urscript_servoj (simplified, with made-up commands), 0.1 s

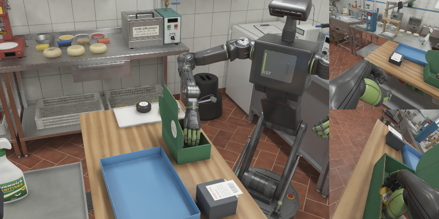R joints 71 49 -82 92 72 -46 8, 555 -187 898, 1 0 -100, 79 61 1, 53, tips 15 13 124, 21 80 125, 4 81 126, -13 80 122, -28 82 109. L joints 75 89 -68 114 104 -42 45, 466 297 1108, 11 -70 -71, -99 -15 0, 24, tips 15 -27 125, 21 -67 126, 4 -66 125, -12 -67 122, -28 -69 109. Torso joints 442. Base. Camera 1662 456 1786, -70 -52 -50, -60 80 1
right: servoj([1.2375, 0.8588, -1.4378, 1.6095, 1.2595, -0.8094, 0.1339])
right: rq_move(115)
right: set_thumb([0.015, 0.013, 0.124])
right: set_index([0.021, 0.080, 0.125])
right: set_middle([0.004, 0.081, 0.126])
right: set_ring([-0.013, 0.080, 0.122])
right: set_little([-0.028, 0.082, 0.109])
left: servoj([1.3064, 1.5474, -1.1809, 1.9948, 1.8102, -0.7266, 0.7917])
left: rq_move(191)
left: set_thumb([0.015, -0.027, 0.125])
left: set_index([0.021, -0.067, 0.126])
left: set_middle([0.004, -0.066, 0.125])
left: set_ring([-0.012, -0.067, 0.122])
left: set_little([-0.028, -0.069, 0.109])
set_torso([0.442])
set_base([0.000, 0.000, 0.0000])

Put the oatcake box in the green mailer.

right: servoj([1.2951, 0.8704, -1.4609, 1.6281, 1.2936, -0.8308, 0.1418])
right: rq_move(114)
right: set_index([0.021, 0.081, 0.125])
right: set_ring([-0.013, 0.081, 0.122])
right: set_little([-0.028, 0.083, 0.109])
left: servoj([1.3079, 1.5476, -1.1796, 1.9950, 1.8109, -0.7288, 0.7923])
left: rq_move(192)
left: set_middle([0.004, -0.065, 0.125])
left: set_ring([-0.012, -0.068, 0.122])
set_base([0.000, 0.000, 0.0001])
